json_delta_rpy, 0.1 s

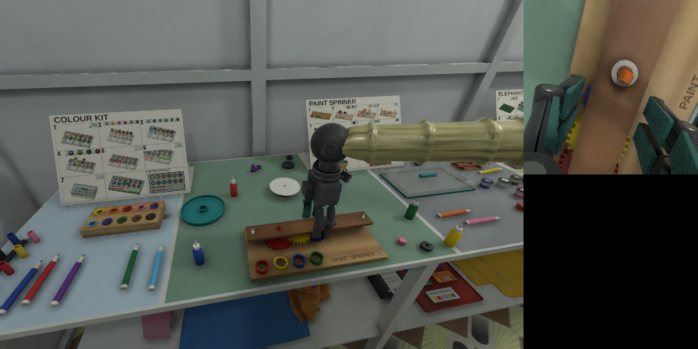R 543 -261 866, 0 0 -100, -100 3 0, 62. Base. Camera 137 -20 1305, 82 -18 -54, -21 -98 0

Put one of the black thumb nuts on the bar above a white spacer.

{"arm": {"position": {"x": 2.8, "y": 0.7, "z": 5.3}, "rotation": {"roll": 0.0, "pitch": 0.0, "yaw": -0.5}}}
